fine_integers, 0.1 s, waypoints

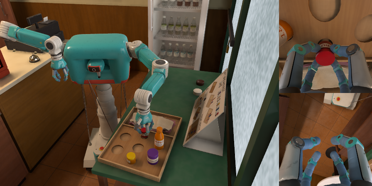R 330 -164 221, 0 -1 -100, 54 84 -1, 32, tips 0 -22 123, 23 0 123, 0 23 123, -23 0 123. L 612 321 58, 0 1 -100, 39 -92 0, 29, tips 0 21 123, 22 0 122, 0 -21 123, -21 0 123. Base. Camera 1438 333 841, -83 -3 -55, -2 100 -3
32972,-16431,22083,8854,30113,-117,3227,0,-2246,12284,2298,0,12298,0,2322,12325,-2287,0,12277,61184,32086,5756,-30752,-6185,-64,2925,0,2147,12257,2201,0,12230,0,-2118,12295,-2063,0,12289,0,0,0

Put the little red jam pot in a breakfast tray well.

33021,-16354,22017,8845,30095,-120,3238,0,-2244,12289,2345,0,12357,0,2312,12329,-2345,0,12287,61169,32104,5001,-30746,-6183,-54,1506,0,850,11661,420,0,11351,0,-132,11309,-116,0,11343,0,-3,11
